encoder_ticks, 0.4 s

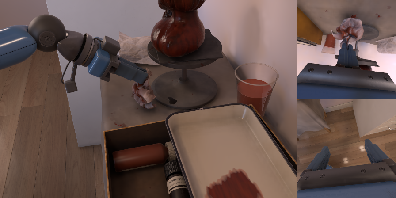R joints -22 17 101 4 -89 161, 582 6 146, 42 25 -87, 65 -76 10, 94. L joints 53 8 93 8 -46 -9, 454 670 96, 57 59 -58, -72 70 0, 3. Torso joints 652. Camera 902 124 540, -50 64 -59, 81 59 -5
1797,2244,3201,2097,1032,3881,94,2647,2140,3104,2135,1519,1944,3,652

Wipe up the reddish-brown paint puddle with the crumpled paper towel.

1797,2244,3201,2097,1032,3881,94,2649,2166,3041,2140,1555,1936,6,652
